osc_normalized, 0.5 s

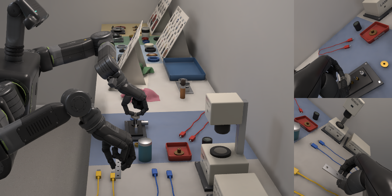R 405 -455 127, 0 0 -100, 100 -3 0, 10, tips 15 34 124, 23 59 125, 6 59 125, -10 38 58, -22 41 51. L 489 0 68, 0 0 -100, -100 2 0, 1, tips 18 -34 107, 19 -54 109, 7 -45 63, -10 -42 56, -22 -42 51. Base. Camera 380 -1491 733, 9 93 -37, 99 -10 0

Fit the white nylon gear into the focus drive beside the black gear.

[0.000, 0.000, 0.000, 0.000, 0.000, 0.000, 1.00, 0.000, 0.000, 0.000, 0.000, 0.000, 0.000, 0.000, 0.000, 0.000, 0.000, 0.000, 0.000, 0.000, 0.000, 0.000, -0.001, 0.000, -0.031, 0.000, 0.000, 0.000, 0.99, 0.000, 0.000, 0.000, 0.002, 0.003, -0.007, 0.000, 0.000, 0.000, -0.005, -0.007, -0.002, 0.000, 0.000, 0.000, 0.000, 0.000, 0.000]
